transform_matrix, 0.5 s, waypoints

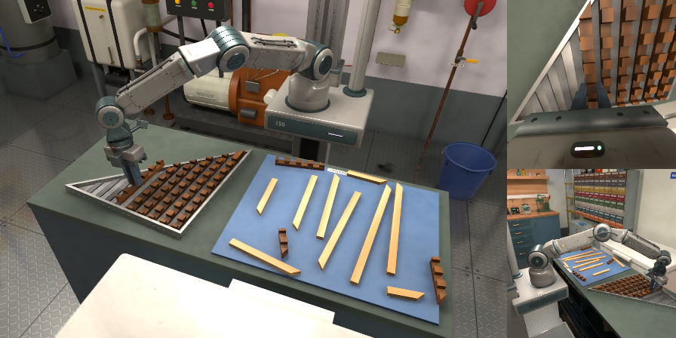R 615 -376 55, 2 13 -99, 10 99 13, 18. Base. Camera 1286 243 791, -73 -27 -63, -35 94 0
matrix: -0.994 0.104 0.019 0.615 0.106 0.986 0.128 -0.376 -0.006 0.129 -0.992 0.055; gripper: 0.018
base: 0.000 0.000 0.000

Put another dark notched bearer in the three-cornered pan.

matrix: -0.994 0.104 0.019 0.618 0.106 0.986 0.128 -0.380 -0.006 0.130 -0.992 0.037; gripper: 0.000
